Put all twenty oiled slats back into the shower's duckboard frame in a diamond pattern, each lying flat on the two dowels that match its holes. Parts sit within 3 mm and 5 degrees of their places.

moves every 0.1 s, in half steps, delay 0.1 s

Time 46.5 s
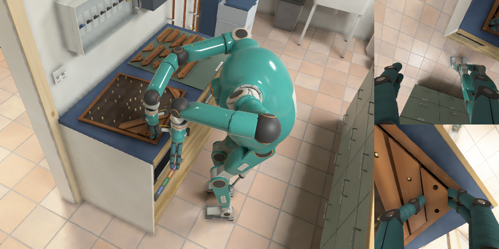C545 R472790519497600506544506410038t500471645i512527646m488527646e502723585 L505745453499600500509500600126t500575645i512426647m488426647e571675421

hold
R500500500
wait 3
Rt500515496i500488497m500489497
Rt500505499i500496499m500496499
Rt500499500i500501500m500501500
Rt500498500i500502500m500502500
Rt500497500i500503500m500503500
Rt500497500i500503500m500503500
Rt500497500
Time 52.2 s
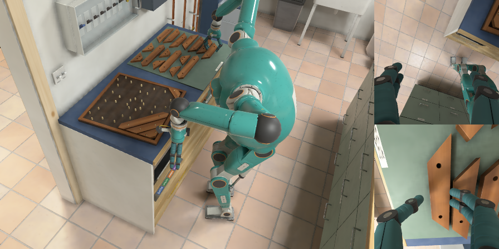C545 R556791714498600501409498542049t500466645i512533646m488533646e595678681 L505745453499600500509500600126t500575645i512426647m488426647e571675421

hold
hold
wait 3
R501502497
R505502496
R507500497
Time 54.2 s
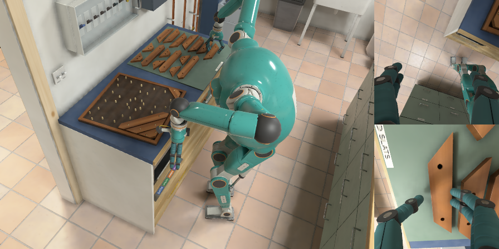C545 R559792713498600501409498542051t500466645i512534647m488534647e597677680 L504745453499600500509500600126t500575645i512426647m488426647e571675421

R486508509499496498500i500498500m500498500
R491514505
R499512503i500500499m500501500
R502510499
R504508499i500501500
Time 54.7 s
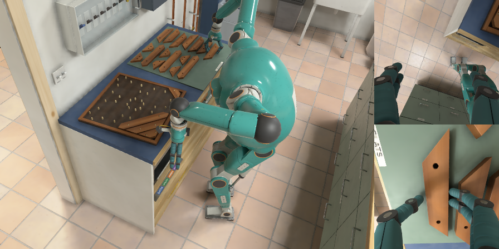C545 R557795714499600500408499540049t500466645i512532647m488532647e594679681 L504745453499600500509500600126t500575645i512426647m488426647e571675421

hold
hold
hold
Rt500508500i500495500m500495500
Rt500510500
Rt500505500i500495500m500495500
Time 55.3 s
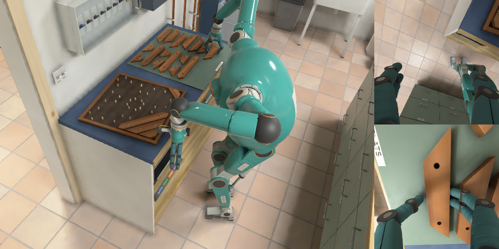C545 R557795714499600501408498540046t500469645i512532647m488532647e594679681 L504745453499600500509500600126t500575645i512426647m488426647e571675421

Ri500495500m500499500
Rt500506499i500495499m500494499
Rt500514496i500489497m500489497
Rt500520493i500485496m500484496
hold
R497490499t500520493i500485496m500485496
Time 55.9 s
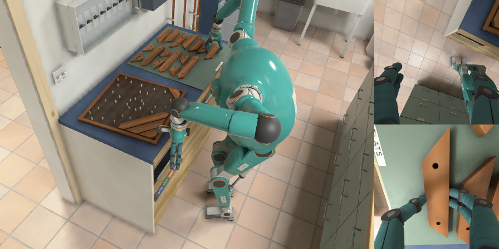C545 R558795714499600501408499540038t500473645i512529646m488529646e594679681 L505745453499600500509500600126t500575645i512426647m488426647e571675421

R497466497t500519494
R484448480501492502500
R462446450501476502500
R442460424500464500500
R429482407500458500500
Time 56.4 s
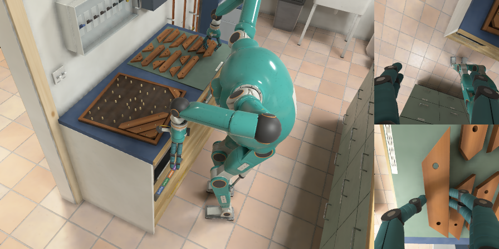C545 R550784704498600501403498525038t500474645i512529646m488529646e598674677 L505745453499600500509500600126t500575645i512426647m488426647e571675421

R423496401498454501500
R423500401498452501500
R424500400499454503500
R426500398499454503500
R426500398499454503500
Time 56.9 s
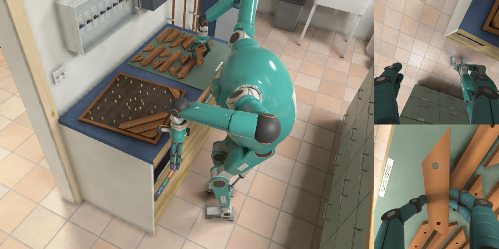C545 R530784677497600500402497483038t500474645i512529646m488529646e590678682 L505745453499600500509500600126t500575645i512426647m488426647e571675421

R426502398498454501500
R427502397498454501500
R431500395497454503500
R433500395497454503500
R433500395499454503500e398572502
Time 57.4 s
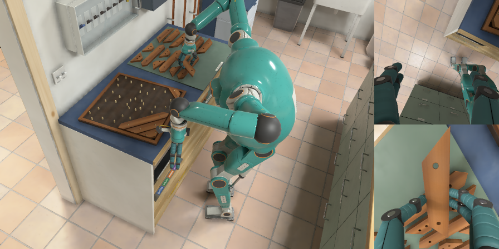C545 R511784649496600497418495443038t500474645i512529646m488529646e571695688 L505745453499600500509500600126t500575645i512426647m488426647e571675421

R433500395498454501500e392568491
R432500393498454501500e387564478
R436502391498454501500e387562465
R436500391499454503500e388554452
R436500391499454503500e393546442
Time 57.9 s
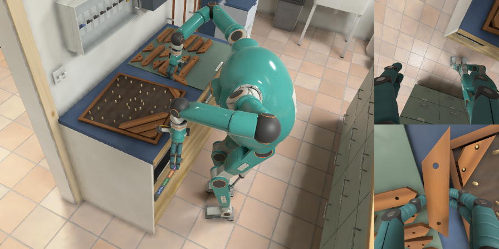C545 R493784620497600495450494414038t500474645i512529646m488529646e540712681 L504745453500600500509500600126t500575645i512426647m488426647e571675421

R438500391499454503500
R438500391498454501500
R438500391496454501500
R438500391496454501500
R440500390498454501500
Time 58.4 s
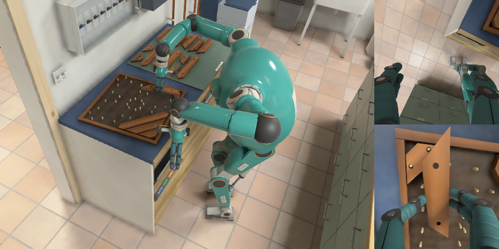C545 R476784591499600492491492401038t500474645i512529646m488529646e515722659 L504745453499600500509500600126t500575645i512426647m488426647e571675421

R439500388498454501500e432506393
R438500391499454503500
R439502395497454503500
R443508399498456501500
R454514417498466501500
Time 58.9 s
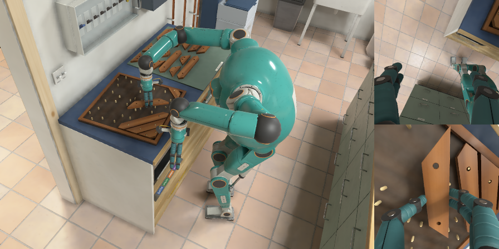C545 R460785562503600492533491406038t500474645i512529646m488529646e500724629 L504745453499600500509500600126t500575645i512426647m488426647e571675421

R468520442498476501500
R482518468499486503500
R491508488
R497502499
hold
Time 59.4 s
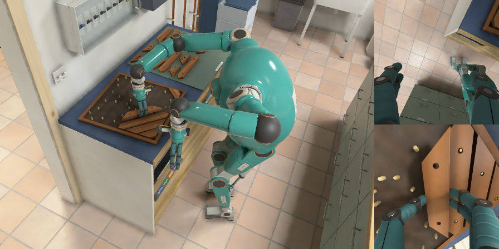C545 R455788553504600492544491411038t500474645i512529646m488529646e498725618 L504745453499600500509500600126t500575645i512426647m488426647e571675421

R500500500
R498502501
R499506503497500499500
R501510502
R501510502
R500510500
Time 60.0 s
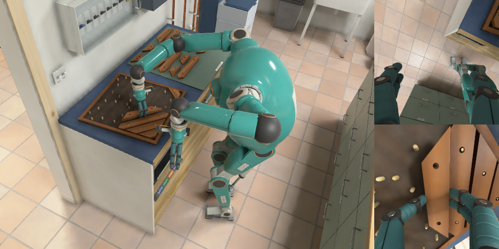C545 R455789553504599490544490411038t500474645i512529646m488529646e499726618 L504745453499600500509500600126t500575645i512426647m488426647e571675421

R500508500
R500506500
hold
hold
R500500500
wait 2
